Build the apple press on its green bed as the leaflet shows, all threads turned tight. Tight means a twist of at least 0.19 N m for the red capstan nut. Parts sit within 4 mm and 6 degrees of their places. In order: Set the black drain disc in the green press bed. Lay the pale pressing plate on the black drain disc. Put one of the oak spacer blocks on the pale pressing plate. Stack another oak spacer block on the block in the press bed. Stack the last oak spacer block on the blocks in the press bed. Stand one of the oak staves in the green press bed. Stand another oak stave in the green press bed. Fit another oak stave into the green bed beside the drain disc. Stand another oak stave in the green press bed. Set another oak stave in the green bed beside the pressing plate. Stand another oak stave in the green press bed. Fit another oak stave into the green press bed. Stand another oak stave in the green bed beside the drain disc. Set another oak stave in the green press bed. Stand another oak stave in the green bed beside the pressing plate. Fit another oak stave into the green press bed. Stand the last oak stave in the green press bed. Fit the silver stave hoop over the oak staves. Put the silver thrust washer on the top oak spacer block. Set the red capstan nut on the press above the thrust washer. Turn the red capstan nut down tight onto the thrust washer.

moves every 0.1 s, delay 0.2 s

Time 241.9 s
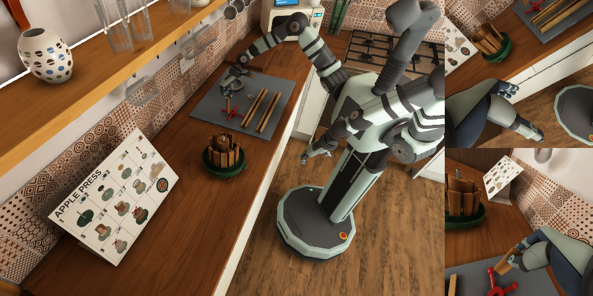C549 R504690501507594467405496469001t514527605i515545606m505538553r491537547e578604518 L592691409539592508591462482081t513510603i518411604m503411605r489410602e640584383

R514497444500492500500
R514497444500492500500
R513497443500492500500
R513497443500492500500
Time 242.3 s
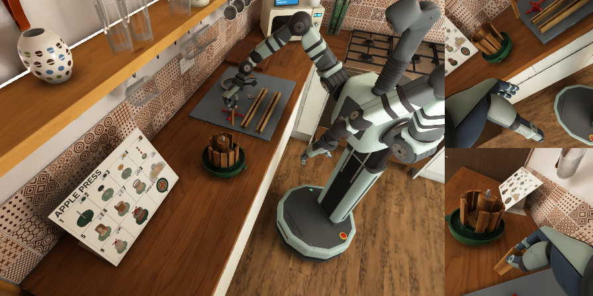C549 R509690477511594468409496458001t514527605i515545606m505538553r491537547e577600507 L592691409539592508591462482081t513510603i518411604m503411605r489410602e640584383

R513498444500493500500
R510499448500494501500
R506499452500495501500
R502500463499497500500
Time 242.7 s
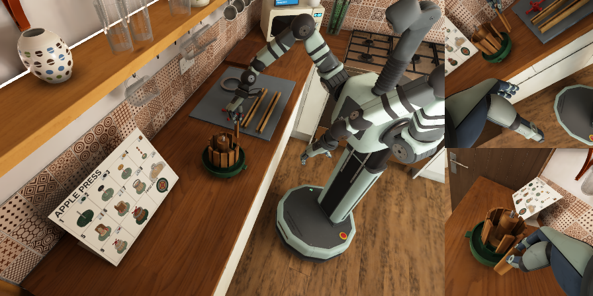C549 R514689454514594469414496449001t514527605i515545606m505538553r491537547e577599495 L592691409539592508591462482081t513510603i518411604m503411605r489410602e640584383

R500501475
R500501488
R500500496
R501499500
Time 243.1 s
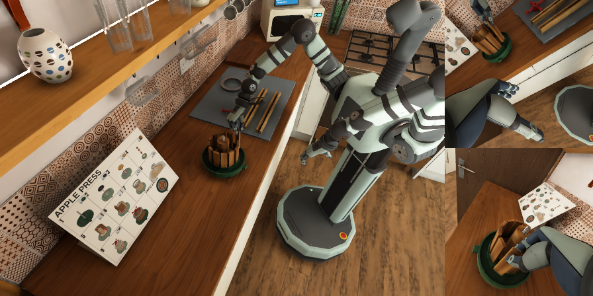C549 R514690442515594469415496447002t514527605i515545606m505538553r491537547e575600489 L592691409539592508591462482081t513510603i518411604m503411605r489410602e640584383

hold
hold
hold
hold
hold
